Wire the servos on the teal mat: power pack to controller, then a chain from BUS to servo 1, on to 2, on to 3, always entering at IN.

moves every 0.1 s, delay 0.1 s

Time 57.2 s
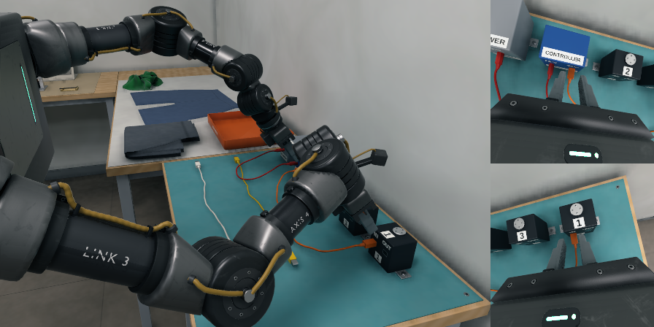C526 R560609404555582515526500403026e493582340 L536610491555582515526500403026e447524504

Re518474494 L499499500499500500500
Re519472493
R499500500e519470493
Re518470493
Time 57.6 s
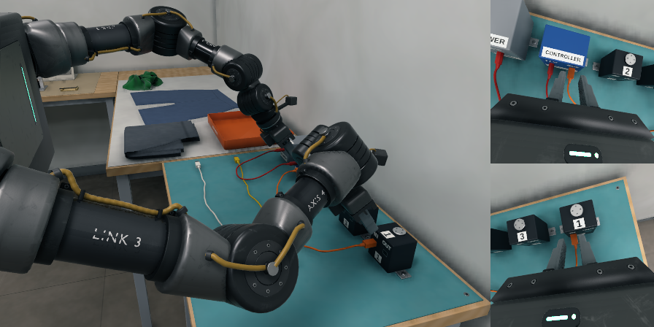C526 R561609404556582515526500403026e499572337 L536610491555582514526499403026e447524504

Re516469494
Re515468494 L500500500
Re514466495
Re513465496
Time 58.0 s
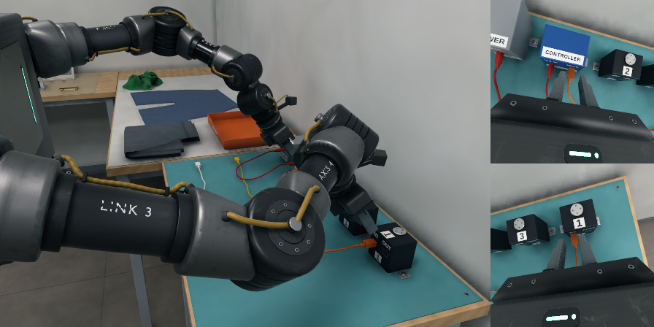C526 R560609404556582515526500403026e505560334 L536610491555582514526499403026e447524504

Re511465498
Re509464500
Re507465502
Re506463503
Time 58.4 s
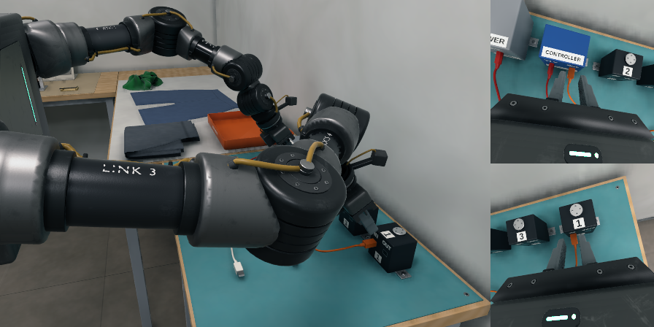C526 R560609404555582515526500403026e509547334 L536610491555582514526499403026e447524504

Re504465505
Re502463508
Re501464510
Re498464513
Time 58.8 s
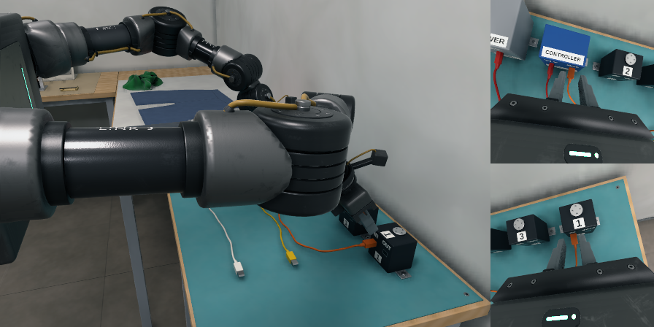C526 R560609404555582515526500403026e510533336 L536610491555582514526499403026e447524504

Re495464514
Re496475513
R500499499
hold
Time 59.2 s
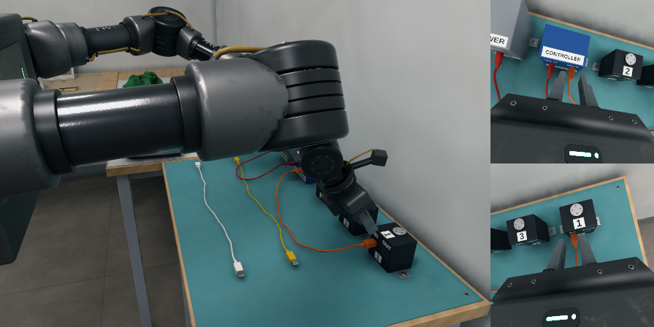C526 R560609404555582515526500403026e509523341 L536610491555582514526499403026e447524504

hold
hold
R500500500
R498500498500503500500 L498500499
